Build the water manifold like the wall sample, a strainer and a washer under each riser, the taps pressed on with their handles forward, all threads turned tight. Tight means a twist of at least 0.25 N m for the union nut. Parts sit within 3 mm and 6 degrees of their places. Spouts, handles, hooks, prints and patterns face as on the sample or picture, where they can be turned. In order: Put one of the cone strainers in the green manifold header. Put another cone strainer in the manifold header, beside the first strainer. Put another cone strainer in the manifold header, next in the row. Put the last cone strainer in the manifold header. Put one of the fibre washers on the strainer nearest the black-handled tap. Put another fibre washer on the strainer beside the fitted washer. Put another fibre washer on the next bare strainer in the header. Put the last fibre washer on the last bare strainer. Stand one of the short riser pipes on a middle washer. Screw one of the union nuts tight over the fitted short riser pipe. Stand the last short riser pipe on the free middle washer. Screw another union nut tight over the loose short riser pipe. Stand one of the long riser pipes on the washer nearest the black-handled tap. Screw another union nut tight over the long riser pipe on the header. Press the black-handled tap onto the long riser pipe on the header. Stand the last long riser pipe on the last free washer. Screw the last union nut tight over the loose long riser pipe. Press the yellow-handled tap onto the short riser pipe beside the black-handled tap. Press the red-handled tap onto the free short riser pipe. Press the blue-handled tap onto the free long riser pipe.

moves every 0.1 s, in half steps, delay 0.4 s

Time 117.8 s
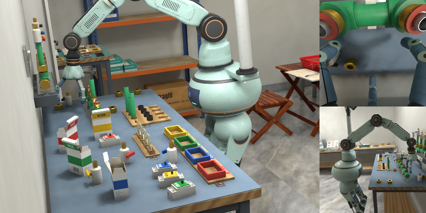C519 R395636700489599496472493404118t500433647i558534647m442533647e473525711

R493504508500506500500
R493506508498506499500
R495506509499506498500
R495506509501504498500
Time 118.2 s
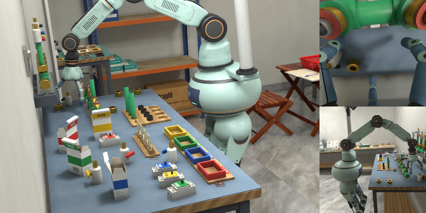C519 R394637702491600497468494405118t500433647i558534647m442533646e472527712

R494506506500504500500
R494506506501506498500
R494506506501506498500
R494506506500504500500
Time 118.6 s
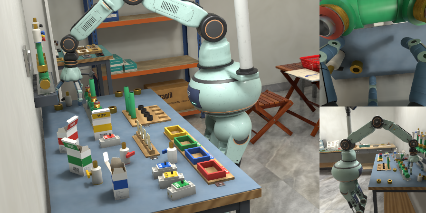C519 R393638704492600497463494407118t500433647i558534647m442533646e471529713

R494506506500504500500
R494506506501506498500
R492506506
R494506505500502500500
